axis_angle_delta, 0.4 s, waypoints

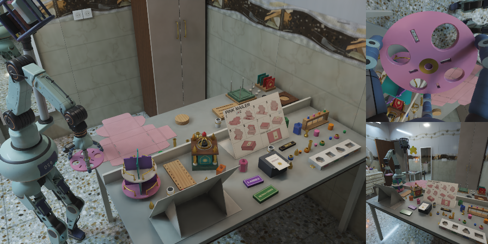R 477 -97 277, -1 0 -100, -68 73 1, 142, tips 0 -82 146, 75 43 143, -75 43 143. Base. Camera 1381 -1007 1271, -33 76 -56, 93 37 -4

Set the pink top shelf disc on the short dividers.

position: -0.1 0.0 0.1; gripper: 13.9; thumb: 0.2 1.6 0.5; index: -1.9 -1.3 0.7; middle: 1.6 -0.9 0.6
base: 10.4 -2.7 0.6
